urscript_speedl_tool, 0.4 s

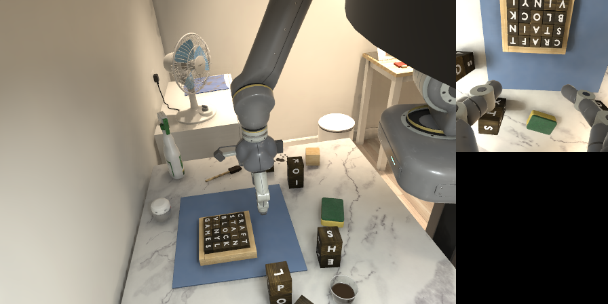R 17 539 624, -1 100 2, -8 -2 100, 86, tips 0 -56 176, 30 124 157, 0 54 178, -30 125 157. Camera 721, -7 54 84, 99 12 0

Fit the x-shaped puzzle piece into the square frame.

halt
